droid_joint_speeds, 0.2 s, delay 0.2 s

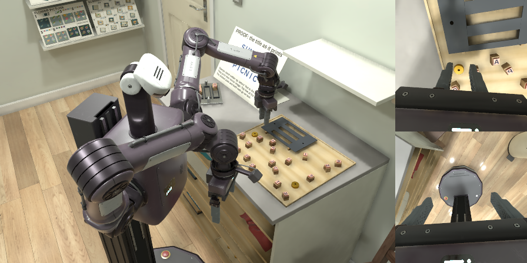R joints 160 21 -113 125 -51 54 -159, 306 -29 229, 0 0 -100, 0 -100 0, 110. L joints 30 124 -48 105 -70 24 -49, 267 588 87, 0 1 -100, 69 -72 -1, 30. Torso joints 624. Base. Camera 531 -653 1004, -34 71 -62, 92 40 -4

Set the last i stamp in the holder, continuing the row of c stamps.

[0.00, 0.01, 0.01, 0.01, 0.00, 0.00, 0.01, 0.00, -1.11, -0.47, 1.39, -0.30, -0.34, -0.23, -0.35, 0.72, 0.000, 0.000, 0.000, 0.00]
